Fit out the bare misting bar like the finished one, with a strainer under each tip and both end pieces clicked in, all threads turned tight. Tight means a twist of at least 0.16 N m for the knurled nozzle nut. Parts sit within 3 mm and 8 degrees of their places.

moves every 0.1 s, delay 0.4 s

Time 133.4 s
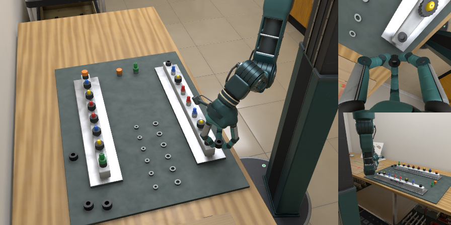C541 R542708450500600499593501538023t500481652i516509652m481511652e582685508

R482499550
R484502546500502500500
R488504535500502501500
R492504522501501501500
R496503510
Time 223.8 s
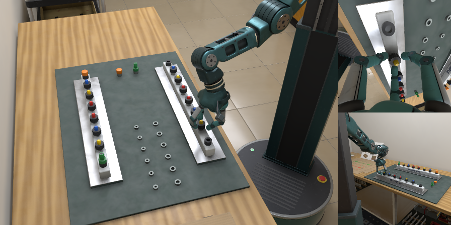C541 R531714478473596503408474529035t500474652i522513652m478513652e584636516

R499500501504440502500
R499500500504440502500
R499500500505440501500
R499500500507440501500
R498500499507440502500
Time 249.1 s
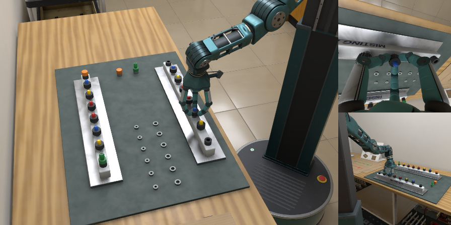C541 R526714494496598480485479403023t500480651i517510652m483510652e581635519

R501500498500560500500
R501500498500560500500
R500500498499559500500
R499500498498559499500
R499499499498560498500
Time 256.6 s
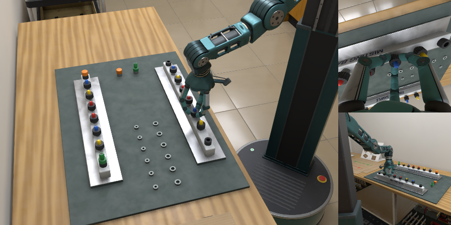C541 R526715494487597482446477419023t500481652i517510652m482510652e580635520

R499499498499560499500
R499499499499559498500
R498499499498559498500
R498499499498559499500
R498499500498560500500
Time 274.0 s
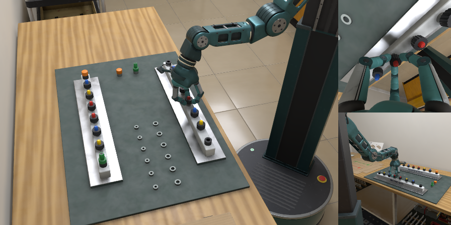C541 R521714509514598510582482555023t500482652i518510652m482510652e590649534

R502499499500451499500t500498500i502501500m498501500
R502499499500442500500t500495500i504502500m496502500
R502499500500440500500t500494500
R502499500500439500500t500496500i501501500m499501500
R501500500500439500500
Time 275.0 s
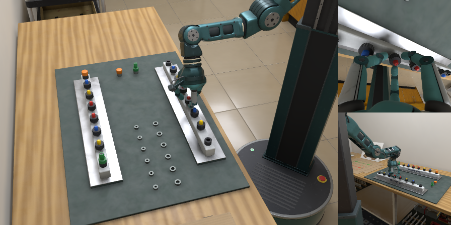C541 R522713509494598517470482594036t500474653i523513652m477513652e582643534

R500500501500439500500
R499500502500440500500
R499500502500440500500
R500500501500440500500
R500500500501440500500
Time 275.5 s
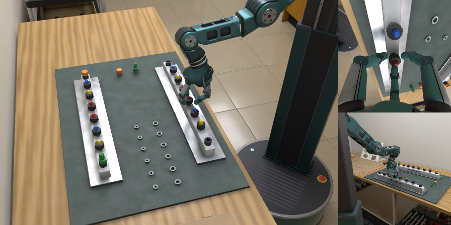C541 R522713510478597503404477514036t500474653i523513652m478513652e579638530

R499500500502439499500
R498499500503439499500
R498500499504440500500
R499501499503440500500
R499500499502440500500
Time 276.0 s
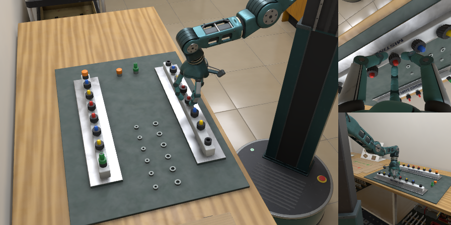C541 R522713510487597481444477420036t500474653i523513652m478513652e580639529

R499500499501440501500
R500501499500440501500
R500501499500440500500
R500501499500439500500
R500501499500443500500
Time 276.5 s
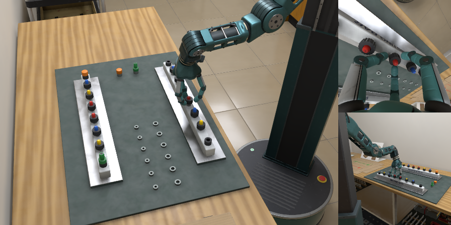C541 R521713510509598484548482414036t500474653i523513652m478513652e585643528

R499501499500464501500
hold
hold
hold
hold
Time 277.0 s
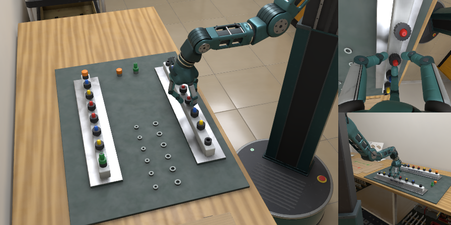C541 R521714509518598501598482503036t500474653i523513652m478513652e590648532

R500500501500501499500t500503500i498499500m502499500
R500500501500503499500t500505500i496498500m504498500
R500499501500504500500t500505500i496498500m504498500
R501500501500504500500t500505500i496497500m504498500
R501500500500506500500t500505500i495497500m502499500
R500500500500511500500t500505500i499500500m500500499
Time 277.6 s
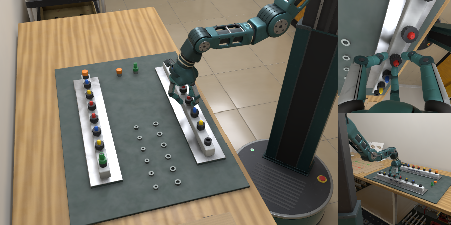C541 R521714509517598503598482514035t500474653i522513652m478513652e590649533

R501500501500529500500t500505498i494496497m507496497
R501501501500549500500t500509495i487493493m514492493
R502501501500558500500t500512493i483490490m518490491
R502500501500559500500t500514493i482490490m518490491
R502500501500560500500
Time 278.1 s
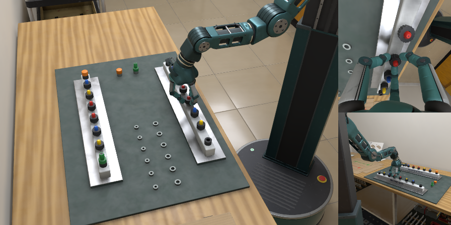C541 R521714510518598501598482502026t500480653i519511653m480511653e590649532

R502500501500560499500t500513494
R502500500499560499500
R502500500498560500500
R502500500497559500500
R502499499497559501500
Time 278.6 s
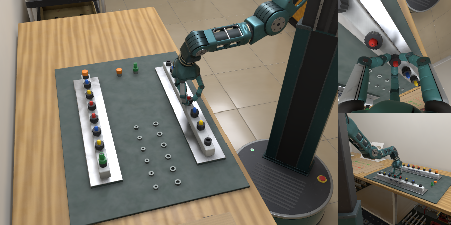C541 R521714510511598486564482425023t500481652i517510652m482510652e586644529

R501500498498560501500
R501500498499560500500
R500499498499559500500
R500500498500559500500
R499500498500560500500
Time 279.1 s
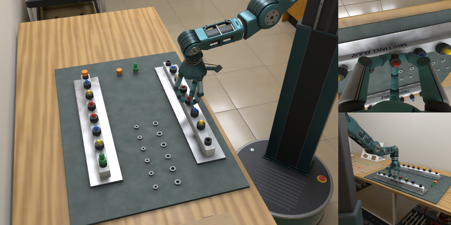C541 R522714510492598480462479410023t500481652i517510652m482510652e580639528

R499500498500560500500
R498500498499559499500
R498500499498559499500
R498500499497560499500
R498500500497560499500
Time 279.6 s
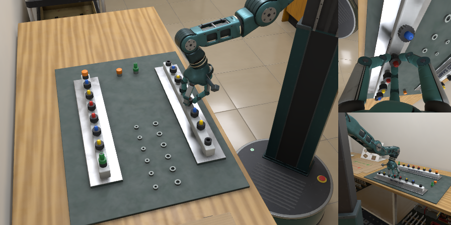C541 R522714510478598502403478503023t500481652i517510652m482510652e578637530

R498500500498560499500
R498500500499559500500
R498500501500559500500
R498500501500560501500
R499500501500560501500
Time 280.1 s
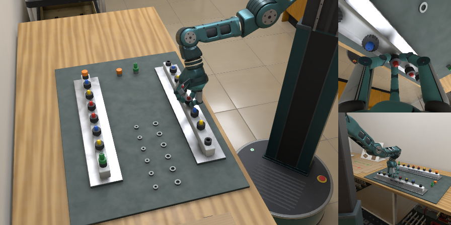C541 R522714509492598517458481589023t500481652i517510652m482510652e581641533

R499500501500555501500
R499500501500535500500
R500500500500513500500
hold
hold
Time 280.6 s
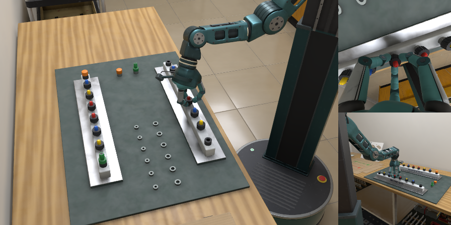C541 R521714509511598514560482578023t500481652i517510652m482510652e588648535

R500499500500501500500t500510495i487493493m513492493
R500499500500502500500t500503499i495498498m505497498
R500499500500498500500t500499500i501500500m499500500
R501499500500490500500t500499500
R501499500501471500500t500498500i501501500m499501500
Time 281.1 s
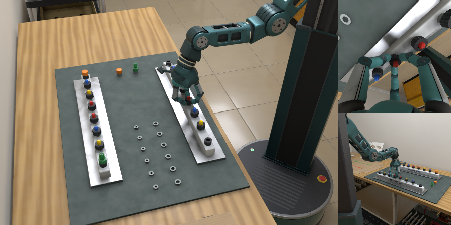C541 R521714509515598510581483555023t500481652i517510652m482510652e590649534

R502499499501451500500t500498500i502501500m498501500
R502499499500441499500t500497500i503502500m497502500
R502499499499440499500t500497499
R501499500499440500500
R501500500500439500500t500499500
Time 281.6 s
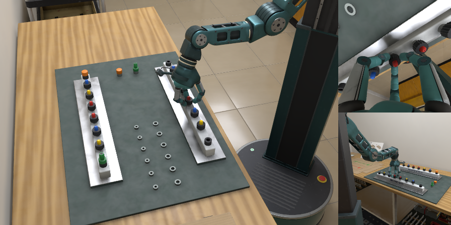C541 R521714509511598514563482576028t500478652i519511652m480511653e589648534

R501500500502440501500t500499501
R502499500502440502500
R502499501502440502500
R501499502502440502500
R501500502501439501500
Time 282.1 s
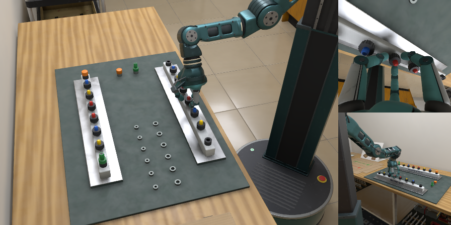C541 R522714509492598517460481590034t500475652i522513652m477513653e582642534

R501500501500439500500
R499500501500440500500
R499500501500440500500
R499500501501440499500
R499500501501440499500
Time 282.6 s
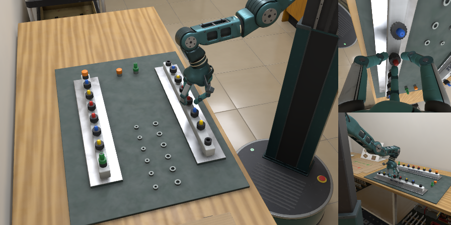C541 R522714510477597501403477503035t500474653i522513652m477513653e579639531

R498499500502439499500
R499500500503439499500
R499500499503440500500
R499501499503440500500
R499501499502440501500
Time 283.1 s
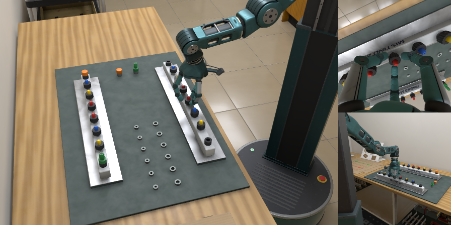C541 R522714510490598481453478414035t500474653i522513652m477513653e579638529

R499500499501440501500
R500500499500440500500
R500501499500440500500
R500502499500439500500
R500502499500443500500
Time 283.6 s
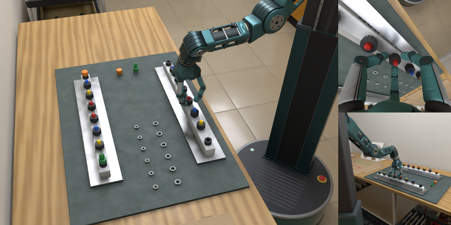C541 R521714510511598486557482420035t500474653i522513652m477513653e585643528

R499500500499464501500
hold
R500500501500498500500
R500500500
hold
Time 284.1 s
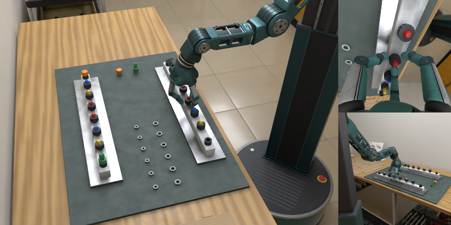C541 R521714509518598501598482503035t500474653i522513652m477513653e590648532

Rt500503500i498499500m503498500
R501500500500502500500t500506500i496498500m505497500
R501500500500503500500i496498500
R500500500500504500500t500506500i496498500m505497500
R500500500500504500500t500501500i499500500m502499500
R500500500500506500500t500505498i493496497m507496497
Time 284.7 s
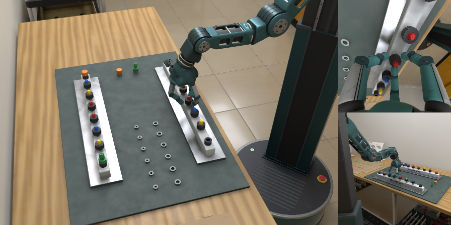C541 R521714509517598503597483514032t500476653i521512652m479512653e590649533

R500500501500511500500t500511495i486492493m514492493
R501500501500530499500t500515493i482489490m519489489
R501500501500549499500t500514493
R501500502500558500500m517490490
R502500501501559500500
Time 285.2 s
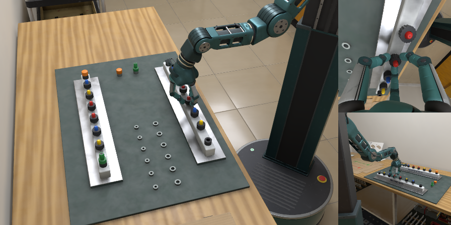C541 R521714510517599501598483505025t500480653i519511653m482510653e590649533

R502500501501559500500
R502500501500560500500
R502500501498560499500
R502500500497560499500
R503500500497559500500
